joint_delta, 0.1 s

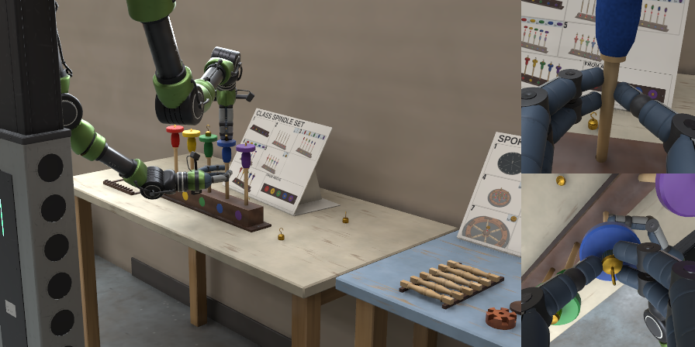R joints -26 22 85 12 -71 161, 588 53 263, -3 -2 -100, -71 -71 4, 9, tips 0 -13 145, 12 13 146, -12 14 146. L joints -19 0 53 146 -42 -64, 579 52 145, 100 -2 0, -2 -100 0, 6, tips 0 13 145, 12 -11 146, -12 -11 147. Torso joints 773. Base. Camera -946 -1530 740, 70 66 -26, 68 -73 0

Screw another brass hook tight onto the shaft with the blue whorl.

R516512482605451315504t500499500i500502500m500501500 L537502499399459574494t500489495i500510496m500510496 B500500500
